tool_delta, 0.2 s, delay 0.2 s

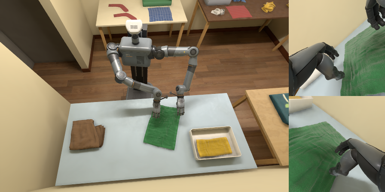R 123 1254 475, 3 100 -5, -11 -5 -99, 59, tips 17 9 124, 27 84 125, 6 85 125, -16 85 121. L 324 1244 488, 5 90 -44, 3 44 90, 58, tips 17 -9 124, 27 -84 125, 6 -84 124, -16 -84 121. Base. Camera 1329, 0 88 47, 100 0 0

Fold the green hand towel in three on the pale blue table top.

R498505505501500505499t500500500i500500500m500500500r500500500 L510472516479506507501t500500500i500500500m500500500r500500500 B500500500
